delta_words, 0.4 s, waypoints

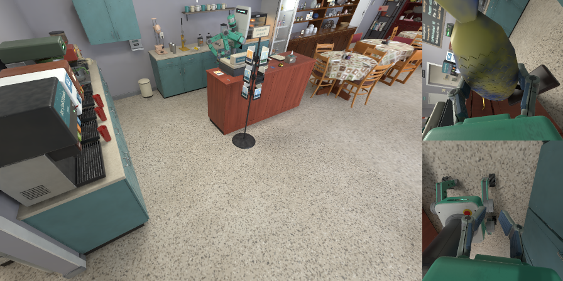R 145 1423 3815, 0 100 0, -25 0 97, 28. L 108 1061 3374, -85 23 -48, -15 76 63, 83. Base. Camera 2044, -1 68 73, 100 1 0

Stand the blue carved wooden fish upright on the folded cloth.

R right 0 L up 1 away 1 close 10 B628498500
